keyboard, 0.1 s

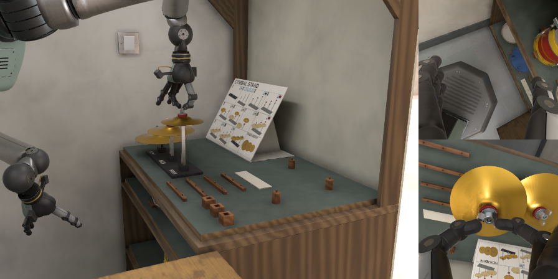R -89 216 1297, 0 100 -1, -66 0 75, 16, tips 0 -18 129, 23 103 129, 0 16 131, -23 103 129. L -479 541 1135, 10 83 55, 99 -6 -9, 126, tips 0 76 145, 23 -74 147, 0 -74 147, -23 -74 147. Base. Camera 1254, 0 24 97, 100 1 0

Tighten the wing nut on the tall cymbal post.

R> e13 x4 thumb 0 1 1
